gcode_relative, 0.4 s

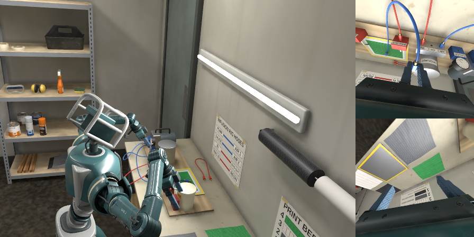R 306 -344 326, 39 -27 -88, 56 83 0, 110. L 447 359 208, 53 -14 -83, 24 97 -1, 16. Base. Camera -222 -1272 1137, 43 81 -39, 89 -44 7

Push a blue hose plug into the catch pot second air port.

T2 G91 G1 X6.6 Y40.0 Z-76.3 A1.7 B7.0 C2.8 S0.0
